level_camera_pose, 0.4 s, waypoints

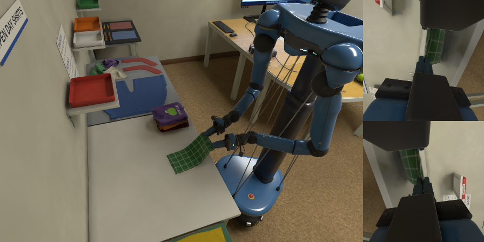R 172 917 872, -81 17 -56, -14 -99 -10, 8. L 207 916 787, -97 17 -15, 17 99 2, 2. Base. Camera 1023, 2 68 73, 100 -3 0
R543729468419517444486401490008 L552729447403517485517599502002 B500500500

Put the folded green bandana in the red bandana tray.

R521700460420528447476404486000 L529700438405528489527596506000
